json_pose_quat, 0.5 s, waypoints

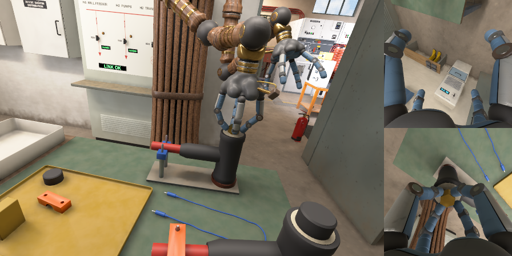R 723 69 240, 0 0 -100, -42 -91 0, 35, tips 0 -27 178, 24 -3 177, 4 27 178, -27 4 177. L 561 370 364, 50 13 -85, -68 -54 -49, 195, tips 0 110 179, 110 0 179, 0 -110 179, -110 0 179. Camera 1261 -216 497, -88 23 -43, 20 97 10
{"right": {"position": [0.723, 0.069, 0.240], "rotation": [0.000, 0.977, -0.214, -0.002], "gripper": 0.035, "thumb": [0.000, -0.027, 0.178], "index": [0.024, -0.003, 0.177], "middle": [0.004, 0.027, 0.178], "ring": [-0.027, 0.004, 0.177]}, "left": {"position": [0.561, 0.370, 0.364], "rotation": [0.181, -0.856, 0.441, -0.201], "gripper": 0.195, "thumb": [0.000, 0.110, 0.179], "index": [0.110, 0.000, 0.179], "middle": [0.000, -0.110, 0.179], "ring": [-0.110, 0.000, 0.179]}}

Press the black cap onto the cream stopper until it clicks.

{"right": {"position": [0.721, 0.064, 0.276], "rotation": [-0.005, 0.977, -0.212, 0.005], "gripper": 0.085, "thumb": [0.000, -0.053, 0.179], "index": [0.053, 0.000, 0.178], "middle": [0.001, 0.053, 0.179], "ring": [-0.054, 0.000, 0.179]}}
